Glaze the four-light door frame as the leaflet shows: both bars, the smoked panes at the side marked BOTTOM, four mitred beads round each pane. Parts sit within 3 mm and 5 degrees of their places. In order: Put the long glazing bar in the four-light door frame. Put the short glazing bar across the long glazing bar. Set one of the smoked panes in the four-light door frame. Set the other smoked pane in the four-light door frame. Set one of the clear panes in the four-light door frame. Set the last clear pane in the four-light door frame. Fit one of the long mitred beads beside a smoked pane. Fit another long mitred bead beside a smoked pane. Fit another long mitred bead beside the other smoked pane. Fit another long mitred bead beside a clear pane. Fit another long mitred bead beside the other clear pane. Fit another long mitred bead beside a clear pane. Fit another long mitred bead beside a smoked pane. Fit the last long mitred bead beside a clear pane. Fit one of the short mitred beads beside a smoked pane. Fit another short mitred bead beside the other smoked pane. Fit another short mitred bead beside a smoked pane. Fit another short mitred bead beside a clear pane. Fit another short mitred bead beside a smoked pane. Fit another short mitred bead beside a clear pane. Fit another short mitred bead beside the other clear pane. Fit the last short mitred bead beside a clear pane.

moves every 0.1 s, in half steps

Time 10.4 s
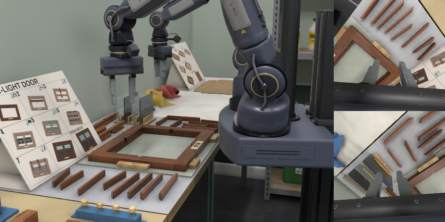C513 R487564690501600500565499424030e556468670 L467560538500600500405500468040e527463507

R376540442499440503500 L492528422500574500500
R376540442499440503500 L494530421500574500500
R378538443501442502500e401570514 L492532417500568500500
R377540441501444502500 L490532412500562500500
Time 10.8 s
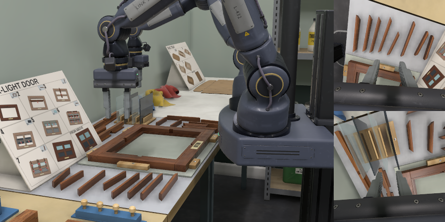C513 R461573679500600500590499457028e536480675 L464567522500600500402500517040e527465500

R376542444501456502500 L491526424500540500500
R378548450501468502500 L495518446500520500500
R387564472501482502500 L498510473
R398582491
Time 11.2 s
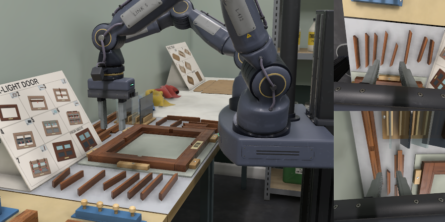C513 R437584670501600499597499476028e514499670 L463570512501600500405501531040e526467496

R424588509
R447584513
R473566512 L504498500
R492544507
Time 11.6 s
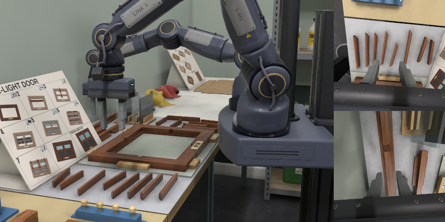C513 R427600672500600499597500476028e502517665 L463570512501600500405501531040e526467496

R500524506
hold
hold
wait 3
R504496499
